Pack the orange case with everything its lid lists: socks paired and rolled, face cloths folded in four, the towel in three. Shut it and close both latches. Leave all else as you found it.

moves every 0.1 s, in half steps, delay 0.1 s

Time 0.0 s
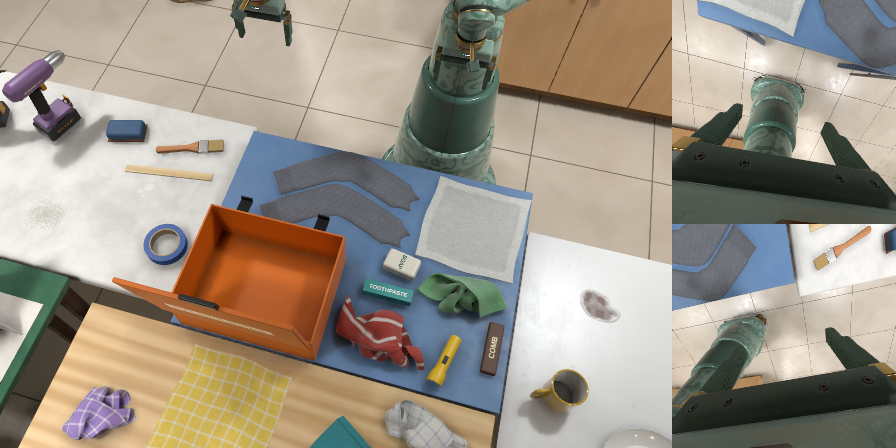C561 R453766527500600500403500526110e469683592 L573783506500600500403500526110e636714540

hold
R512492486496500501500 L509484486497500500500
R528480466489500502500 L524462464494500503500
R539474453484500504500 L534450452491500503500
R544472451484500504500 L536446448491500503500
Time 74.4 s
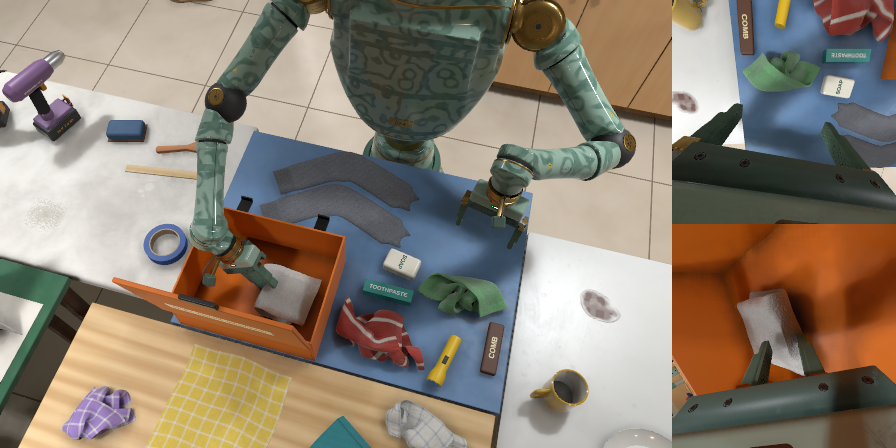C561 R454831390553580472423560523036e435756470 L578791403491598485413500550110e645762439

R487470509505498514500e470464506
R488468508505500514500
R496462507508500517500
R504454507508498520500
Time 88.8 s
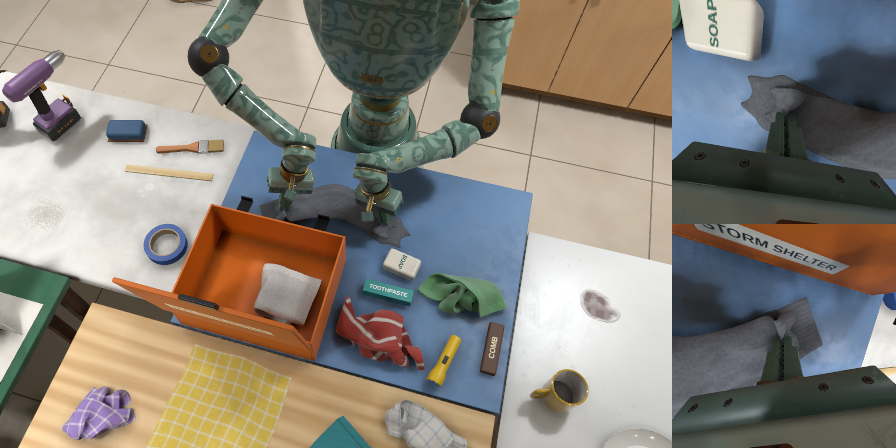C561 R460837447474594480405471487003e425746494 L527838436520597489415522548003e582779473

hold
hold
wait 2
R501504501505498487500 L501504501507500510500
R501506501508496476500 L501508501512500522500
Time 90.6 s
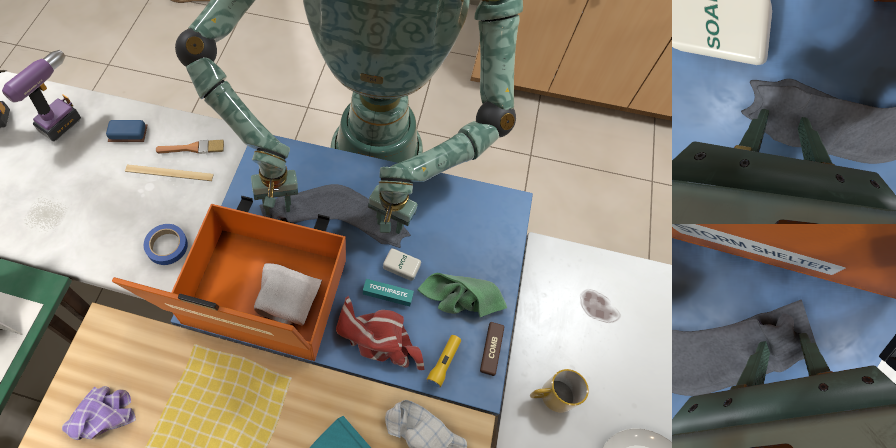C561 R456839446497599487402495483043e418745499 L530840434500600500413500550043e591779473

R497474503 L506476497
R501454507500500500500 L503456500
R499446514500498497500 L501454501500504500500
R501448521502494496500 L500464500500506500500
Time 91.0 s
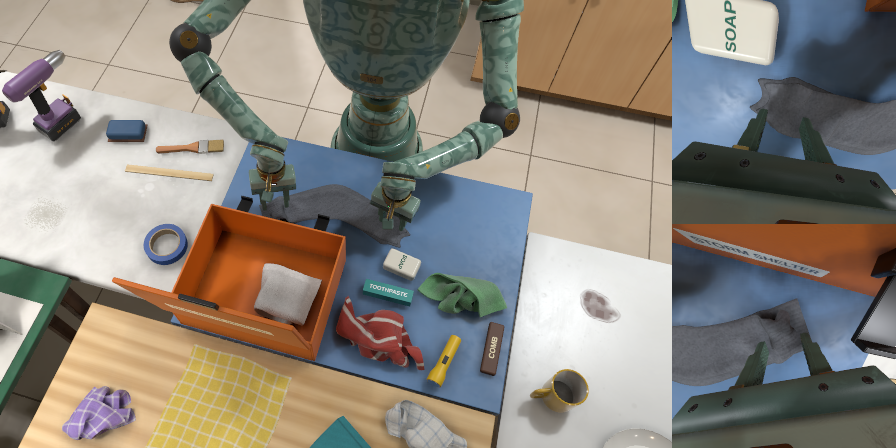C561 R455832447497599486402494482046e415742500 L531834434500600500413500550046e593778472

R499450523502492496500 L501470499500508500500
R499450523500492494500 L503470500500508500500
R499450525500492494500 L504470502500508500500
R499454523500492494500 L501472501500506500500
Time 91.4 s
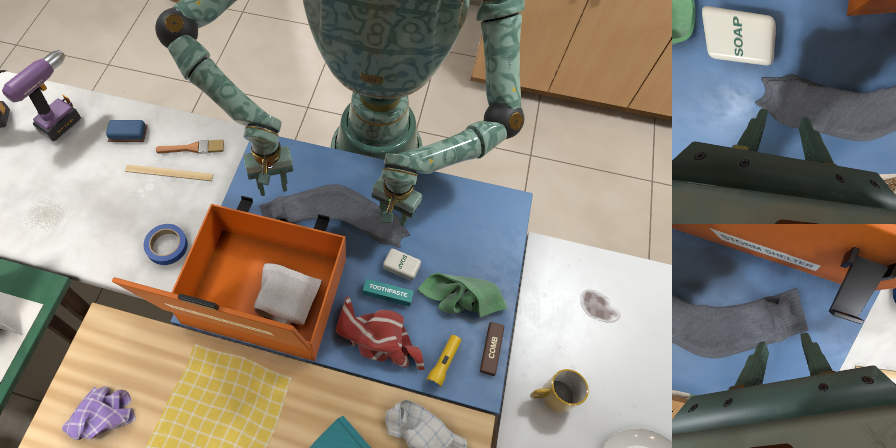C561 R455821452501599486403498477046e409736505 L532827434499600500416500555046e595776470

R499472514 L500482500501504499500
hold
L500500500500500500500
hold
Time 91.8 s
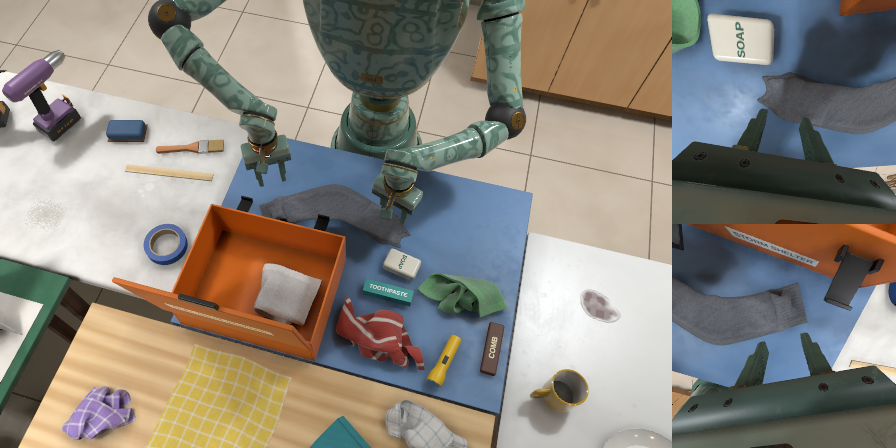C561 R455816455504599486403500474046e405732508 L532824434500600500418500557046e595774469

R499498501500498500500 L501500501499502501500
R490490510496492498500 L504500499497512506500
R481484518492488494503 L504502496497524508500
R478480523490486493500 L503502497497530511500
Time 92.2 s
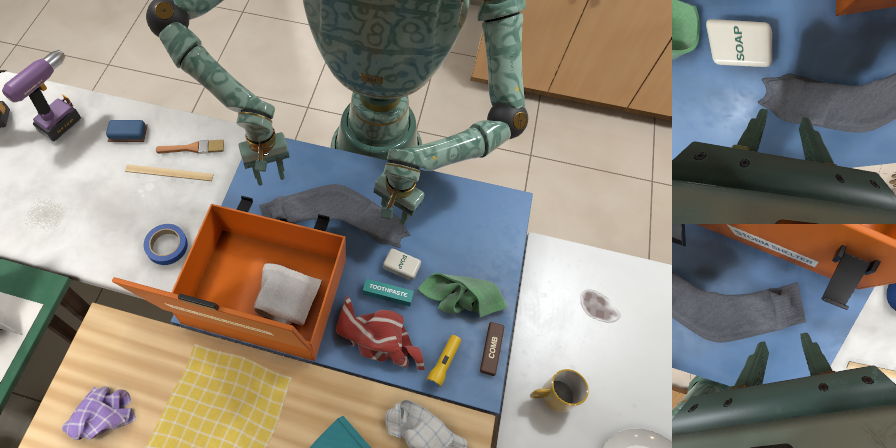C561 R453815456505599484405500470046e404732510 L532824433497600499422498562046e596775469

R478480523492484494500 L503502497495530513500
R479482522492484494500 L504502496495530513500
R478482520490484493505 L504502496495530513497
R477480522490484493500 L504502496495530513500
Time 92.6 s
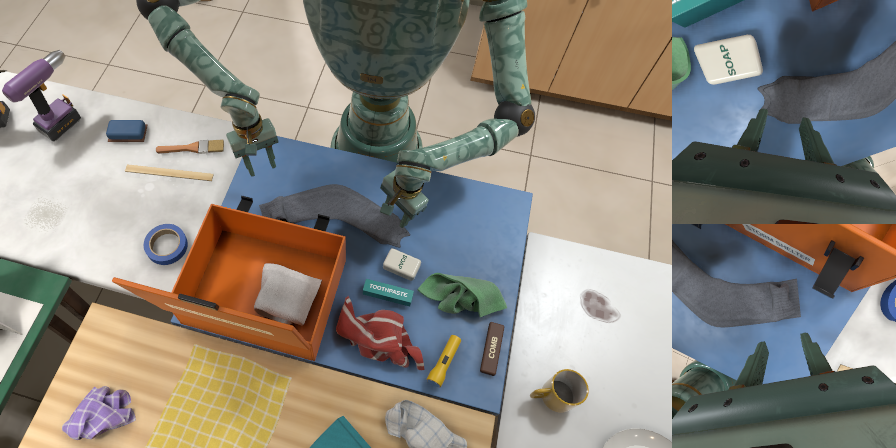C561 R449811461513597479409503459051e397730521 L533825432487599498439494579046e601775471

R478480523492484494500 L503502497497530514500
R478480523492484494500 L503502497497530514500
R478480523490484493500 L504502496495528513500
R478482523490484493500 L503502497495528513500
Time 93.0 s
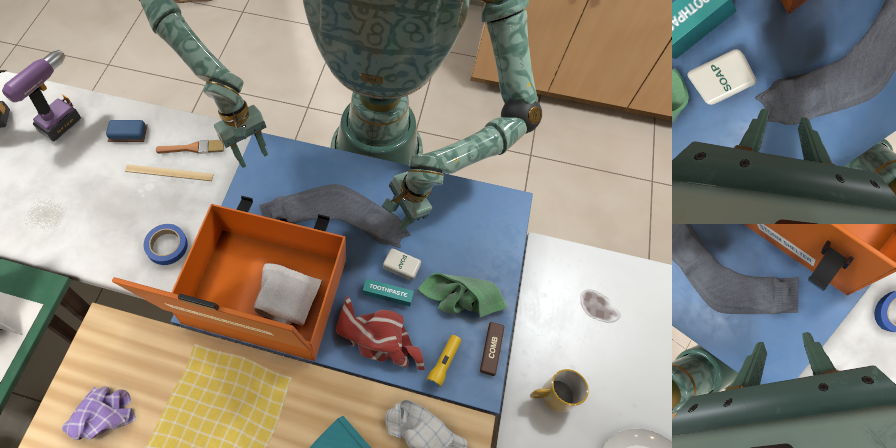C561 R443806466520594474415504447051e392728533 L534825431477597499460491591043e605776473

R478482523492484494504 L504502499495530513500
R477480522492484494500 L506502497495530513500e510504510
R479480522490484493500 L504502499497530511500
R479480522490484493500 L503502500497530511500
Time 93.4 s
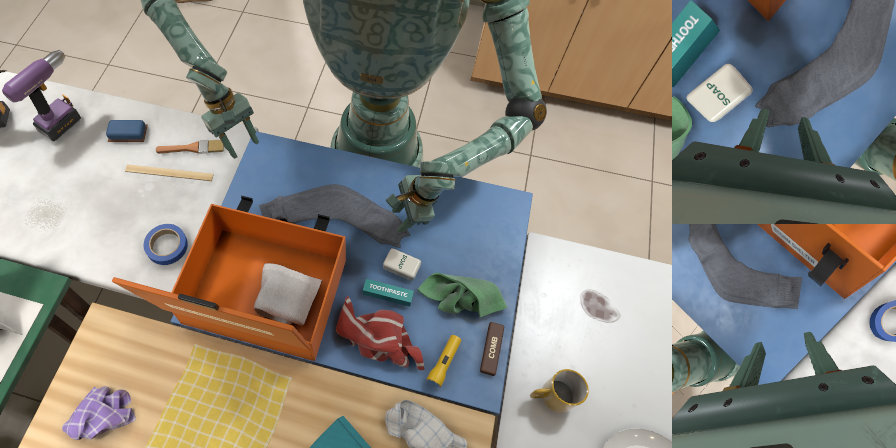C561 R438802471529591470423504437055e390726545 L534826431468595503483491598043e608776475

R478480523492484494500 L504502499495530513500
R478480523492484494500 L506502497495530513500
R478480523490484493504 L506500497495530513497
R478480523490484493500 L504502499495530513500
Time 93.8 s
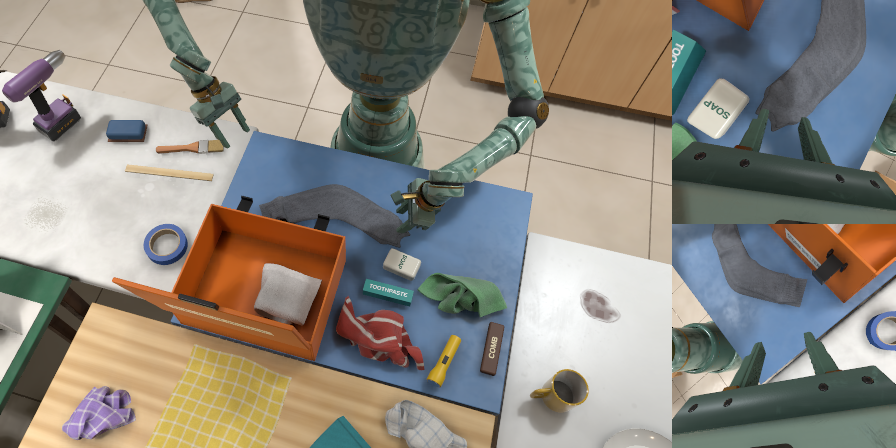C561 R433798476537587468431503428056e389724556 L535826430460591508507494600043e610776476

R478480523492484494500 L504502499495528513500
R478480523492484494500 L504502499495528513500
R479482522492486494500 L506504500498530513500
R488488514494490497500 L498510504501528513500
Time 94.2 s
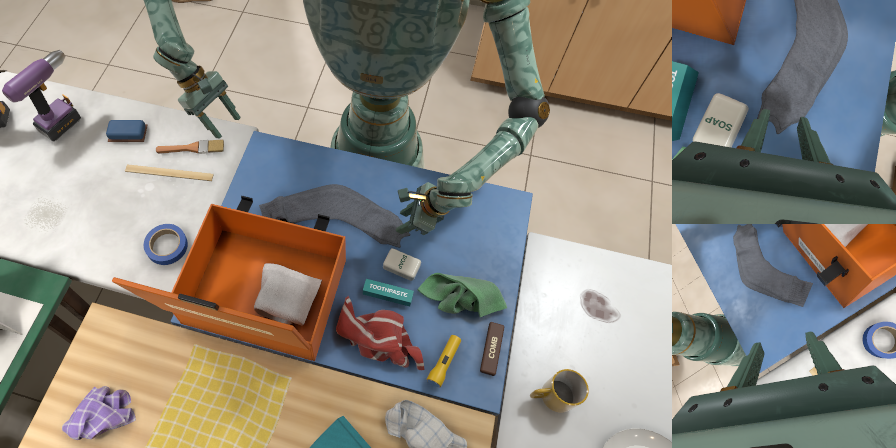C561 R428793481545583467440501420059e390722565 L536827430454587515529499596040e610776476

L490518507505524514500
L487524507508522517500
L488524508508522517500
L488524511508522514500
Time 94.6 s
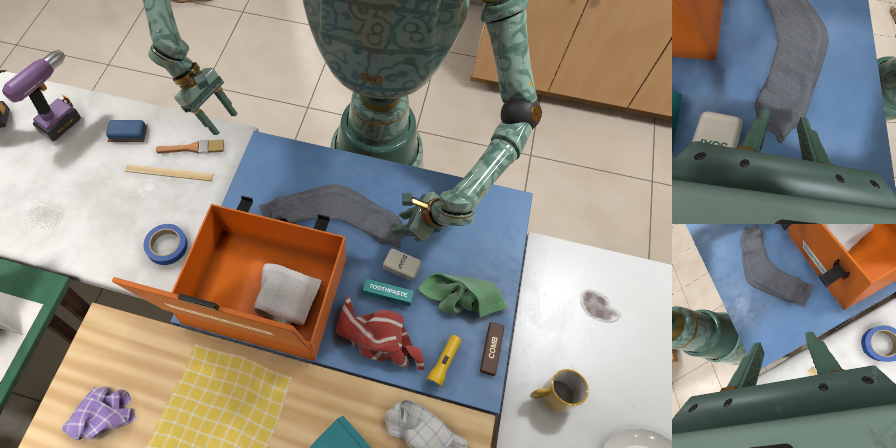C561 R427792482547582467443500418059e390722567 L534831431448580528547499588040e605777475

L488524508507520513500
L493518504505512509500
L500512503
L501510501
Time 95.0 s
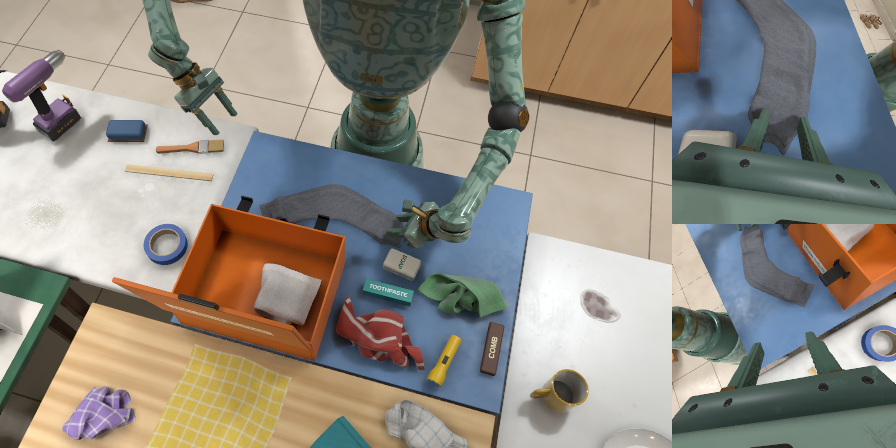C561 R427792482547582467443500418059e390722567 L532836433445574539557500582040e598777473

L501510501
L500510500
L500510500
hold
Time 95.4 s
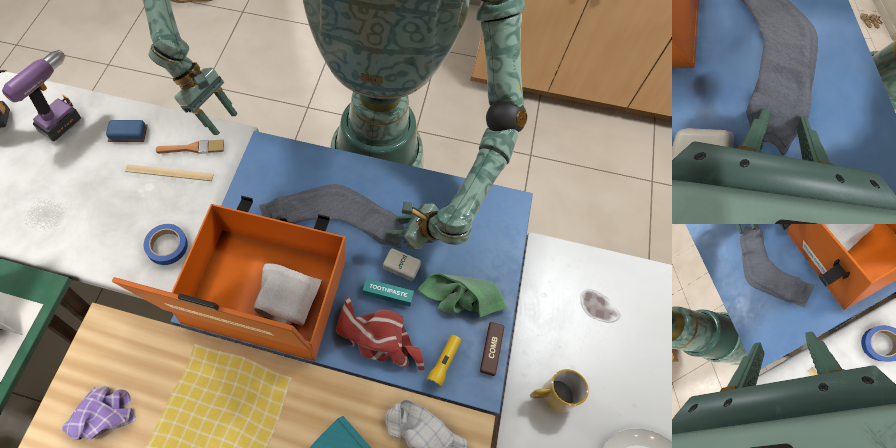C561 R427792482547582467443500418059e390722567 L532838433445574539557500582040e597778473

hold
hold
L500500500500500500490
L500500500500500500490
hold
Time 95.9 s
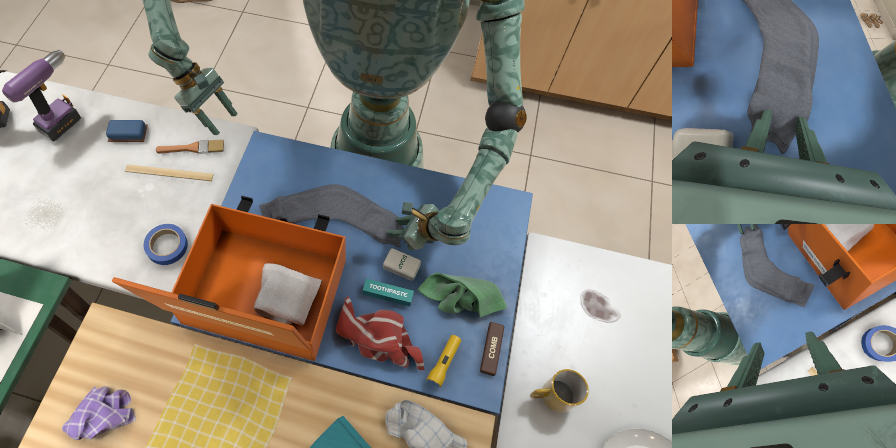C561 R427792482547582467443500418059e390722567 L532839433445574538557500582030e596778473

L500500500500500500504
L500500500500500500496
hold
hold
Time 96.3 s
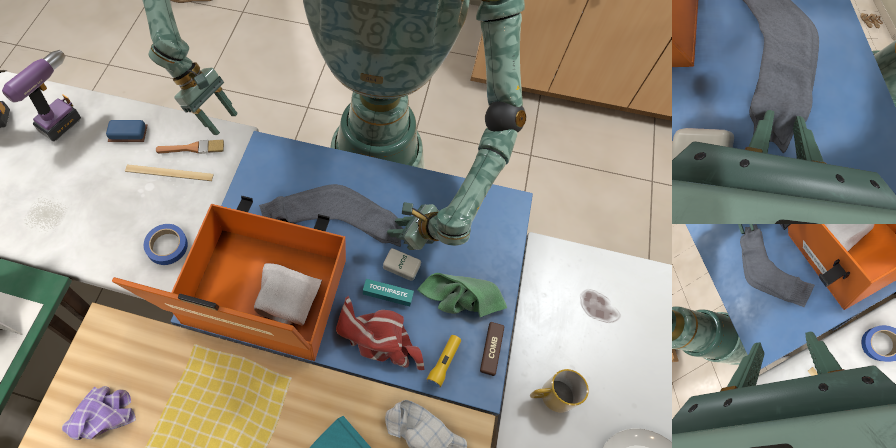C561 R427792482547582467443500418059e390722567 L532839433445574539557500582026e596778473

hold
L501500501500500500492
hold
L501500501500500500503
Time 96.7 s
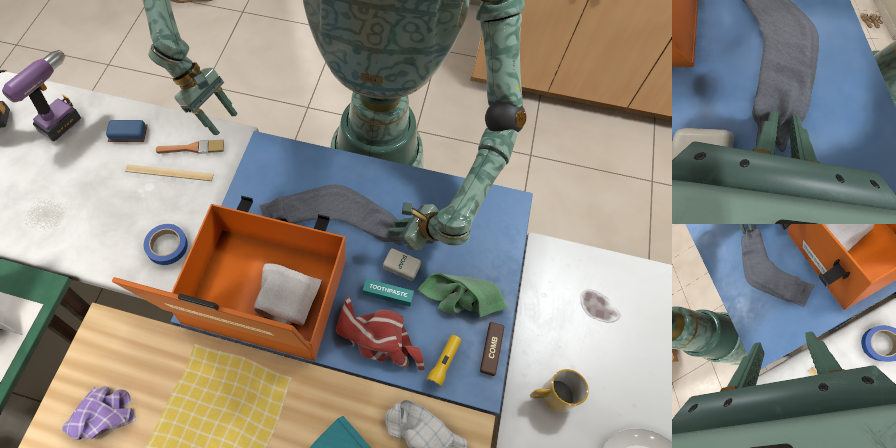C561 R427792482547582467443500418059e390722567 L532839433445574539557500582018e596778473

hold
L500500500499500499490
L500500500499500499490
L500500500500500500490
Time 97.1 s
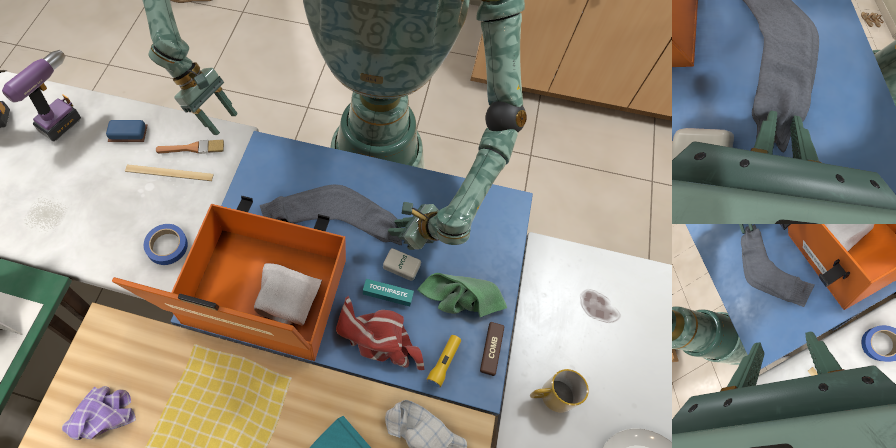C561 R427792482547582467443500418059e390722567 L532839433445575538557500582011e596778473

L500500500500500500503
L500500500500500500497
hold
hold
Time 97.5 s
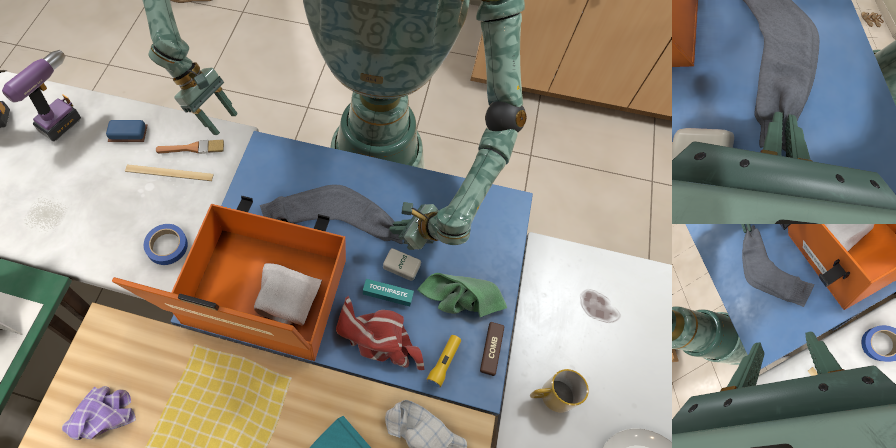C561 R427792482547582467443500418059e390722567 L532839433445574538557500582007e596778473

hold
L501500501500500500495
hold
hold
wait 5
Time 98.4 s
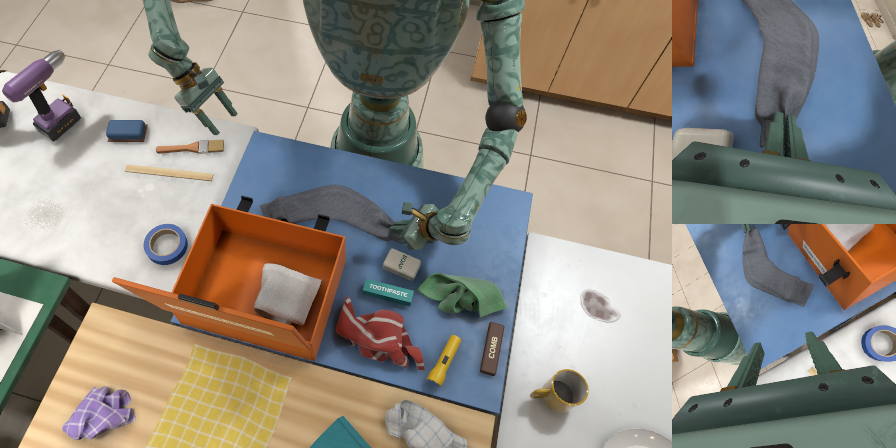C561 R427792482547582467443500418059e390722567 L532839433445574538557500582004e596778473

L499494501495500494500
L497488503489500485500
L497486503486500483500
L497486503488500484500
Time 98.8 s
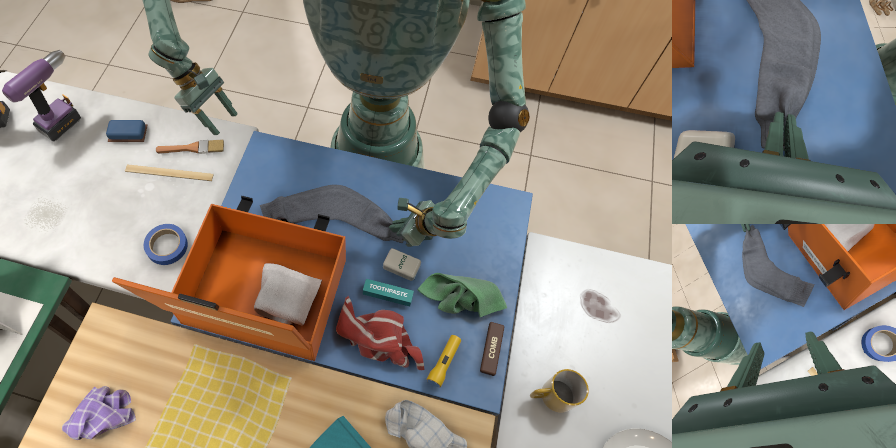C561 R427792482547582467443500418059e390722567 L532837433451580534557500582004e598778473

L497486503489500483500
L497486503489500483500
L497488503488500481500
L496492504487502480500
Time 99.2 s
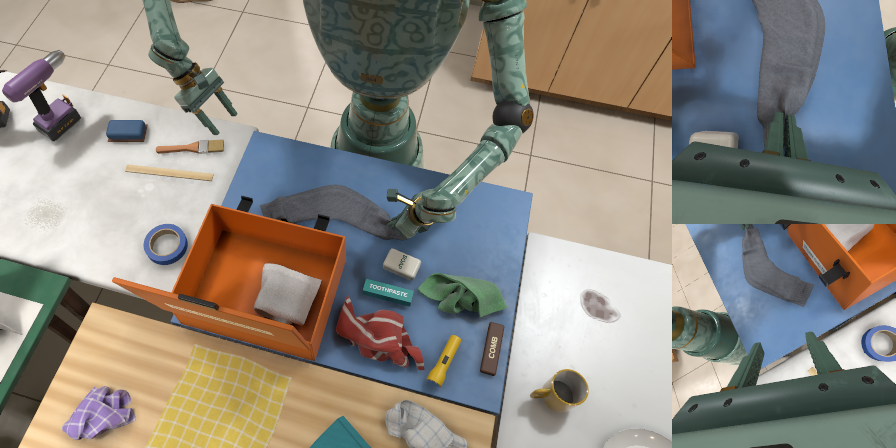C561 R427792482547582467443500418059e390722567 L531835434462589526557500582004e600777473

L494494503487502480500
L494494503487500480500
L496494504484500480500
L496494504484500480500
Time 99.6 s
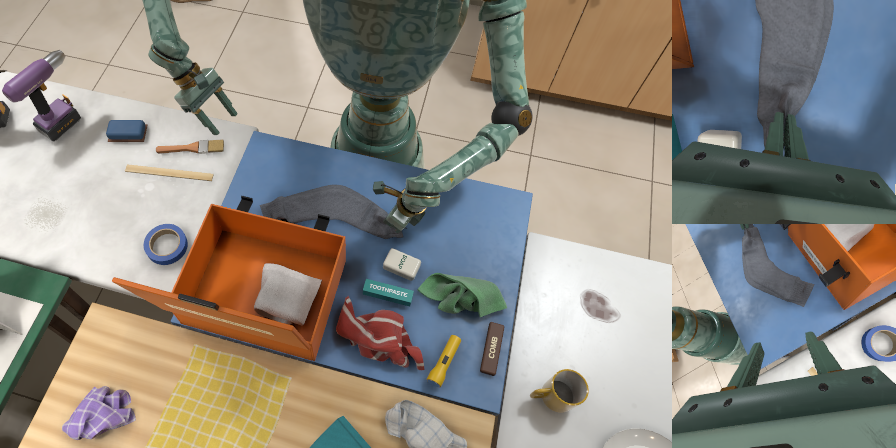C561 R427792482547582467443500418059e390722567 L530833434477596516557500582004e599776471

L496492504487500480500
L496492504487500480500e479502495
L496494504485500478500
L496494504487500480500
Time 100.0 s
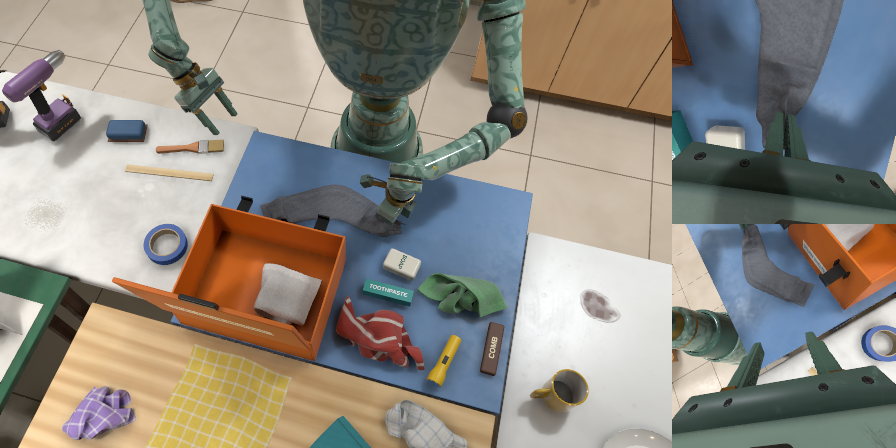C561 R427792482547582467443500418059e390722567 L529832435492600505557500582004e596775470

L499494501492500488500
hold
hold
hold
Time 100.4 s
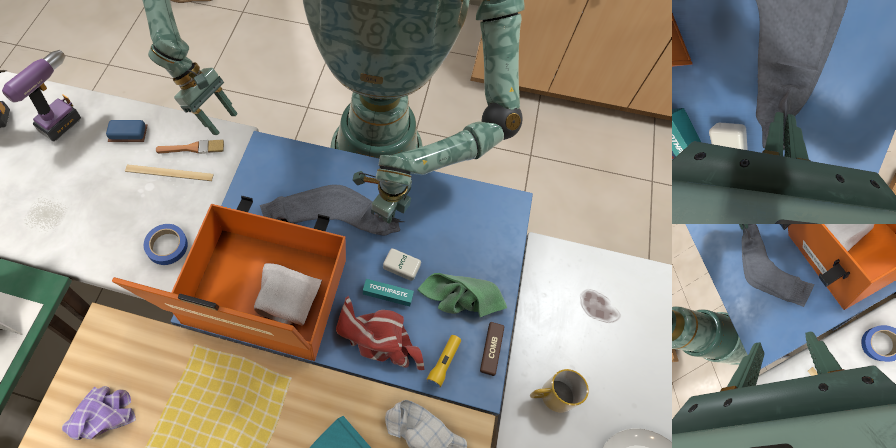C561 R427792482547582467443500418059e390722567 L529831435500600500557500582004e593775469

hold
hold
L499500501493500490500
L496500504487500480500
L494498505484500477500
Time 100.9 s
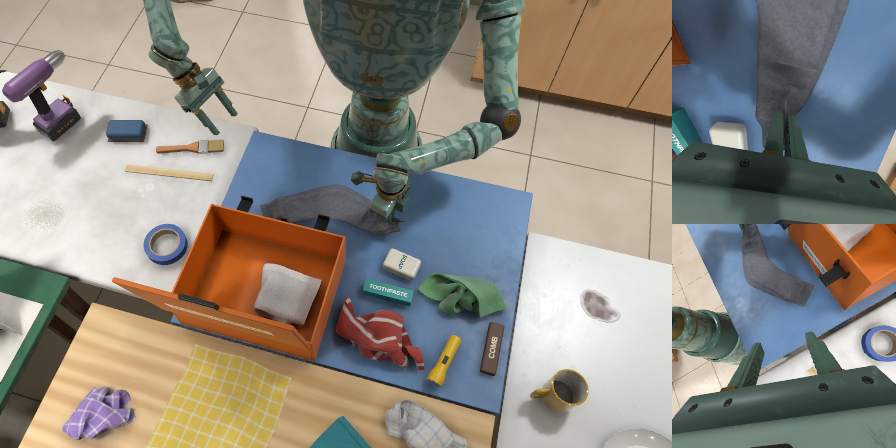C561 R427792482547582467443500418059e390722567 L529831436505600496557500582004e592775469

L494496505485500478500
L496498504485500478500
L496498504484500477500
L494496505484500477500
